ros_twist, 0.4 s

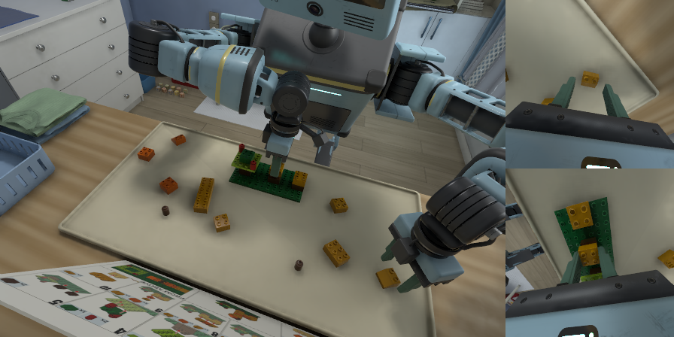R 404 -21 60, 1 -2 -100, 100 1 1, 31. L 579 270 49, 0 -2 -100, 87 49 -1, 52. Base. Camera 888 47 552, -67 -18 -72, -32 94 6

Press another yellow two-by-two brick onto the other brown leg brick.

right_twist: {linear: {x: 0.004, y: 0.002, z: -0.015}, angular: {x: 0.03, y: 0.01, z: 0.00}}
right_gripper: {position: 0.000}
left_twist: {linear: {x: 0.000, y: 0.000, z: 0.000}, angular: {x: 0.00, y: 0.00, z: 0.00}}
left_gripper: {position: 0.052}
cmd_vel: {linear: {x: 0.000, y: 0.000}, angular: {z: 0.000}}
